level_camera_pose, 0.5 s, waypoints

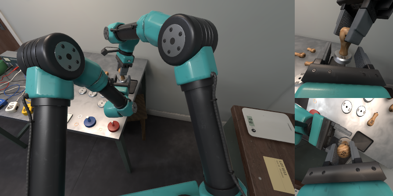R -136 474 614, -28 95 -16, -48 0 88, 32. L -138 519 606, 12 -20 97, 99 0 -12, 66. Camera 699, 0 75 66, 100 0 0
R466619403472595484452500588032 L466630401512480597599500488066

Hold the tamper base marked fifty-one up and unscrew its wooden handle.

R466618403472595484452500588022 L466630401512480597599500488039
